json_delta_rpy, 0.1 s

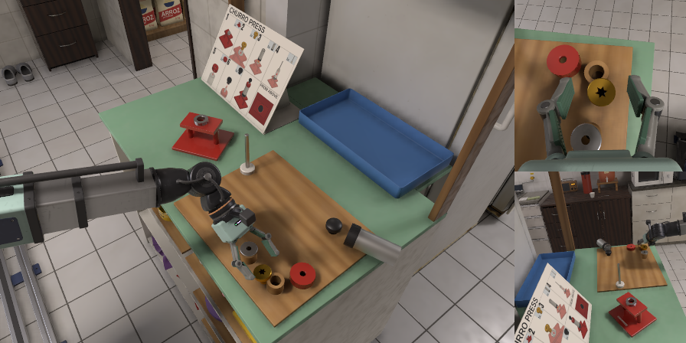R 695 -286 80, 17 -73 -66, -98 -19 -4, 67. Base. Camera 415 -660 833, 41 58 -71, 81 -58 0

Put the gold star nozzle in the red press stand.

{"arm": {"position": {"x": -0.7, "y": -0.3, "z": -4.8}}}
